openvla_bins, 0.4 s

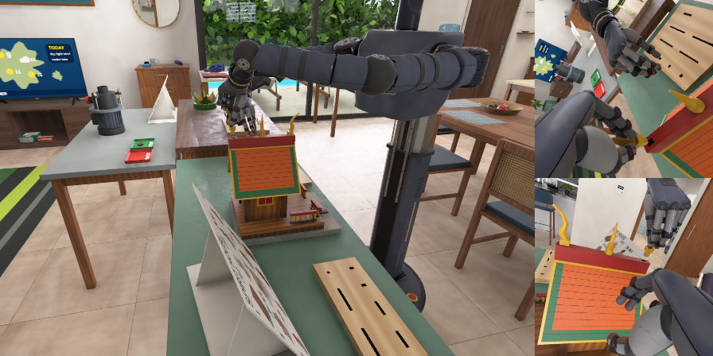R -53 -171 1118, 28 96 2, -23 9 -97, 38, tips 15 20 124, 24 73 126, 6 73 125, -10 40 66, -22 39 60. L -106 -169 935, -26 89 38, 20 43 -88, 4, tips 15 -35 124, 23 -53 125, 7 -56 125, -10 -43 56, -22 -42 51. Base. Camera 632, 1 -90 -44

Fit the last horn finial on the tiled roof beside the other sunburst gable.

128 128 128 128 128 128 101 128 128 128 128 128 128 128 128 128 128 128 128 128 128 128 127 128 128 128 128 129 0 128 128 128 128 126 129 128 128 128 128 128 128 128 128 128 128 128 128
